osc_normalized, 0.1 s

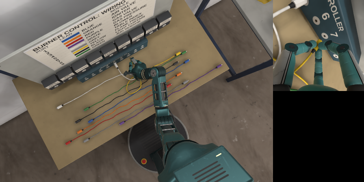R 567 -86 54, 78 0 -63, 31 -87 39, 9, tips 0 -14 152, 7 4 148, -14 8 152. Base. Camera 269 62 1281, 11 -6 -99, -51 -86 0

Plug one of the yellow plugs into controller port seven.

[0.022, 0.000, -0.001, 0.004, 0.006, -0.014, 1.00, 0.000, 0.000, 0.000, 0.000, 0.000, 0.000, 0.000, 0.000, 0.000, 0.000, 0.000, 0.000]
